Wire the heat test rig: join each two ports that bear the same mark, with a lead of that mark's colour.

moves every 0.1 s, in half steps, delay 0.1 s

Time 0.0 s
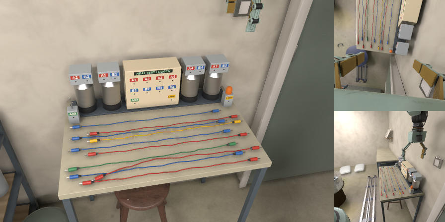C540 R579605513500600500477500597176e647470432

hold
B505500500
B516500500
B531500500
B544499500
B551499500
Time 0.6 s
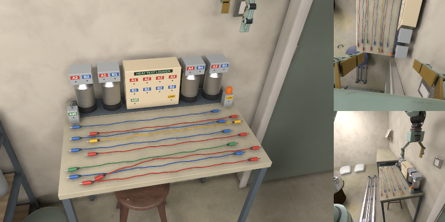C540 R570605511499600500477500597176e641470430

B551500500
B546500500
B536499500
B521499500
hold
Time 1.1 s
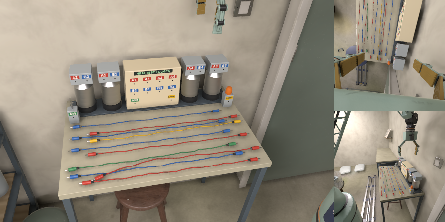C540 R546606506501600500477500597176e616470425

hold
hold
hold
hold
hold
hold
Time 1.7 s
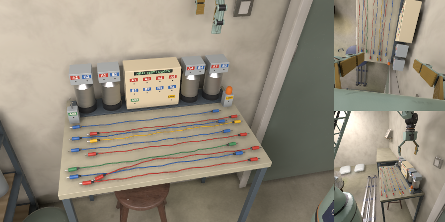C540 R546605506500600500477500597176e615470425

hold
Re502506498
Re504512496
R500498500e504514494
Re504516494
Re506520494
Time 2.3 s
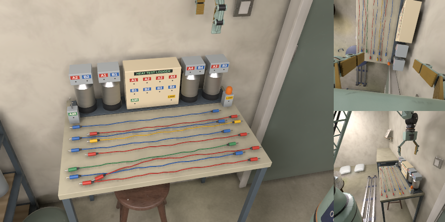C540 R546605506500600500477500597176e615472424

Re506524492
Re506528492
Re506530492
Re506532492
Re508534492
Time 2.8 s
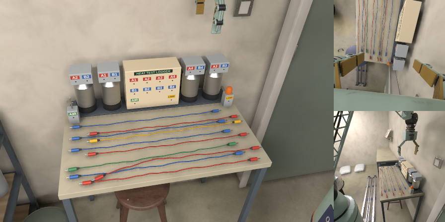C540 R546605506500600500477500597176e618480422

Re508536490
Re506536492
Re506536494
Re506536494
Re504538494
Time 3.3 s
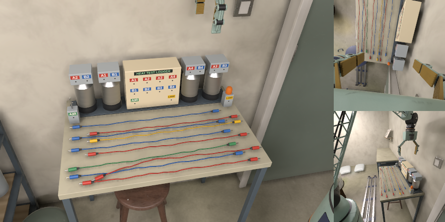C540 R546605506500600500477500597176e620489419

R500500500e504538494
Re504538494
Re504538494
Re504538496
Re502538496
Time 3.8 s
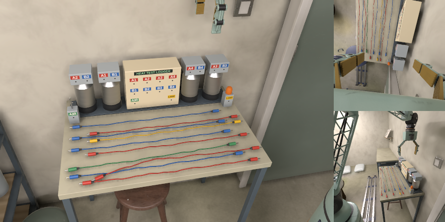C540 R546605506500600500477500597176e621497418

Re502540498
R500502500e502540498
Re502536498
Re500528500
R500502500e500522500
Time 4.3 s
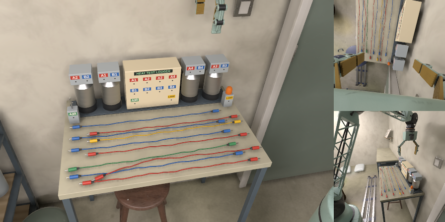C540 R546605506500600500477500597176e622509416

Re500518500
hold
Re498510502
hold
hold
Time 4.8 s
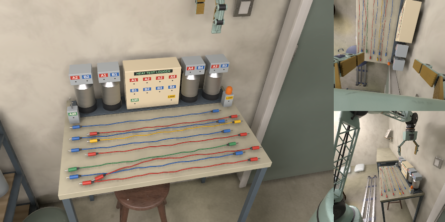C540 R546605506500600500477500597176e622512416

hold
R500502500
hold
R500502500500500500460
R496504498500502502460
R490510496502508502460
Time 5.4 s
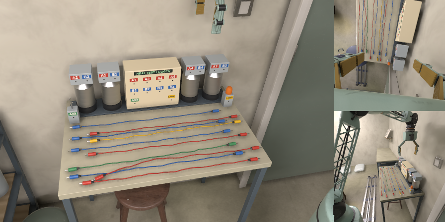C540 R546605506500600500477500597176e622512416

R484518492504514504460
R476526486506520508460
R472532484506526512460
R466536482508530514460
R464538482508534514460
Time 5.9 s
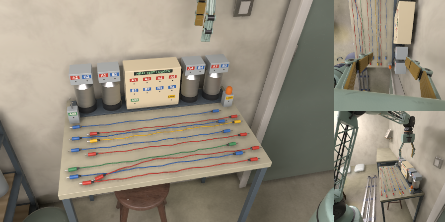C540 R541611504495600504493496600118e623510413

R466534480510534514460
R468534484510534514460
R468534482510534514460
R466534484508534514463
R468534482508532514500
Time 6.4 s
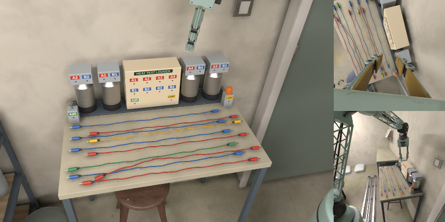C540 R532621499487598515525489596046e624508406

R470534484510532516500
R470532482510534516500
R470532482508534514500
R468532484508534514500
R468534484508534514500
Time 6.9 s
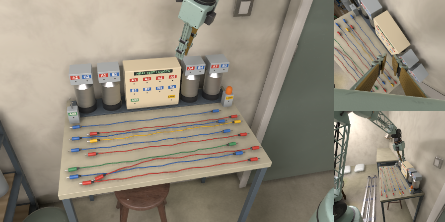C540 R524630494481594528556487582024e623506400

R468534482508532514500
R468534484510532514500
R470534482510534514500
R468534482508534512500
R468536484508532512500
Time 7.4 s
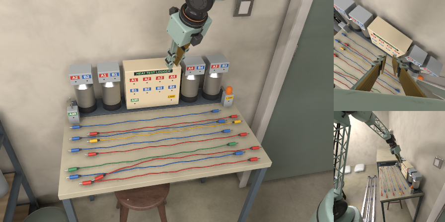C540 R515640490481589541580490559024e617507396

R468538484508532512500
R468536480508532514500
R468536482506530512500
R472532486506524510500
R478522490504518508500
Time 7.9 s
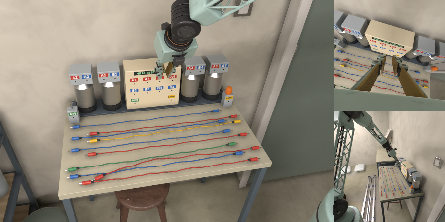C540 R506650484486584553595497530024e603513395

R486514492504512506500
R494508496
R498504498500502500500
hold
hold
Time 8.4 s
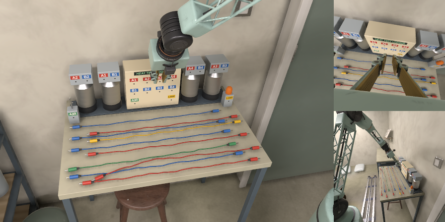C540 R503653483487582556597500522024e600514394

hold
hold
R502500502
R508506504500504502500
R518512506498510502500
R530520508496516502500
